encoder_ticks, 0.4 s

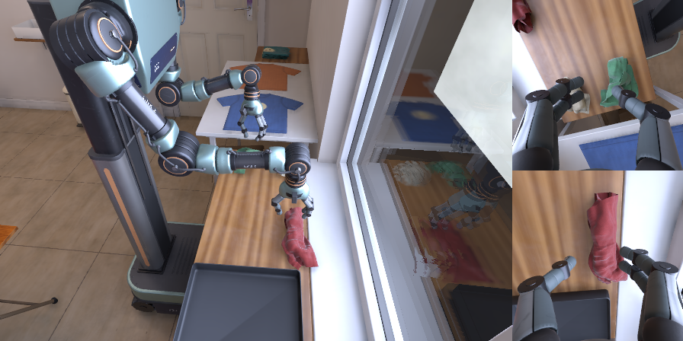R joints 17 -7 77 -2 -92 2, 520 -172 121, 3 8 -100, 100 0 3, 63, tips 0 -41 145, 12 39 147, -12 40 147. L joints -11 -6 120 9 -107 -23, 360 163 181, 4 -24 -97, -91 40 -13, 40, tips 0 29 145, 12 -28 146, -12 -28 147. Torso joints 826. Base. Camera 447 -802 846, -5 75 -66, 100 8 1
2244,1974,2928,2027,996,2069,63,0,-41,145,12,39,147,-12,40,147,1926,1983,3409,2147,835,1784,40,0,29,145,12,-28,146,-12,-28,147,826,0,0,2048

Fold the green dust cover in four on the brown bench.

2122,2015,3090,2230,952,2074,52,0,-34,145,12,33,146,-12,33,146,1926,1983,3408,2147,835,1784,40,0,30,145,12,-28,146,-12,-28,147,826,0,0,2048
